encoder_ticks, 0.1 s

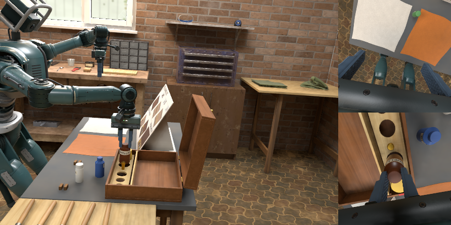R joints 78 53 -78 71 -98 90 -66, 541 -394 922, 0 0 -100, -99 11 0, 25. L joints 111 31 -87 102 111 -100 74, 406 92 1121, 0 0 -100, 0 -100 0, 110. Torso joints 395. Base. Camera 521 -1559 1404, 15 95 -28, 99 -14 7
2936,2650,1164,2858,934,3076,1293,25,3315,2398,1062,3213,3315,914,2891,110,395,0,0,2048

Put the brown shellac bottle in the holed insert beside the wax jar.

2932,2652,1163,2860,933,3072,1294,19,3315,2398,1062,3213,3315,914,2891,110,395,0,0,2048
